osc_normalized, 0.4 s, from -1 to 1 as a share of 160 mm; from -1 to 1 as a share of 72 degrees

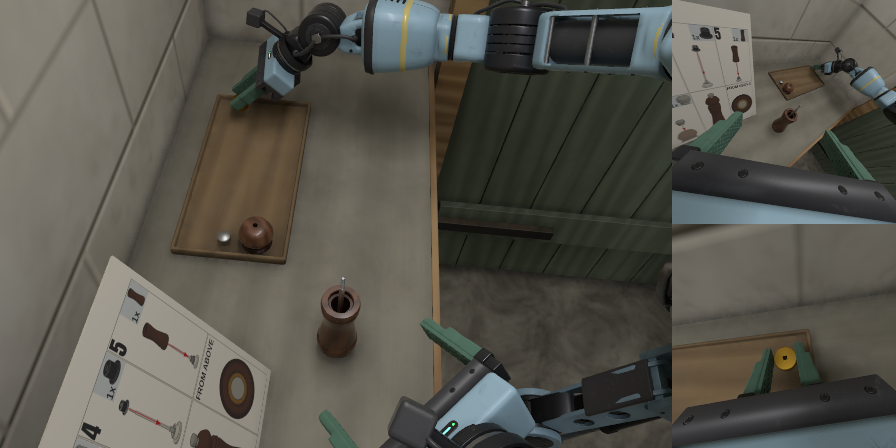R 676 -517 51, 71 7 -70, 11 -99 0, 30. L 413 81 280, 47 -68 -56, -68 -68 25, 110. Base. Camera 462 279 766, 2 -60 -80, -99 -9 5

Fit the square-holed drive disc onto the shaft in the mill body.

[-0.160, 0.281, 0.330, 0.002, -0.005, 0.086, 0.57, 0.000, 0.000, 0.000, 0.000, 0.000, 0.000, -1.00, 0.000, 0.000, 0.000]
